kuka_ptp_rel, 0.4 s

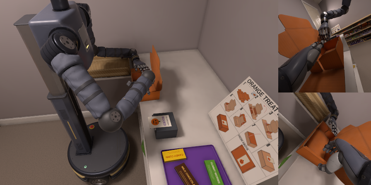R joints 39 38 -64 107 70 -54 -46, 432 -37 893, 18 9 -98, -10 99 7, 48, tips 15 15 124, 21 79 125, 4 79 125, -13 79 122, -28 81 109. L joints -7 23 4 86 99 -77 -85, 394 189 832, 7 -62 -78, -36 72 -60, 29, tips 55 -104 75, 27 -143 97, 4 -153 102, -17 -144 98, -41 -115 93. Torso joints 787. Base. Camera 344 -847 1602, 3 74 -67, 100 -7 -3

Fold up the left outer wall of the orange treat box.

R: PTP_REL {A1 4.69, A2 -12.48, A3 -4.58, A4 -7.37, A5 -5.37, A6 -10.26, A7 13.78}
R: GRIP(49.6)
L: PTP_REL {A1 -0.09, A2 0.01, A3 -0.03, A4 0.39, A5 -0.11, A6 0.13, A7 0.25}
L: GRIP(29.4)
L: SET_little({little_x 0.2, little_y -2.3, little_z -3.3})
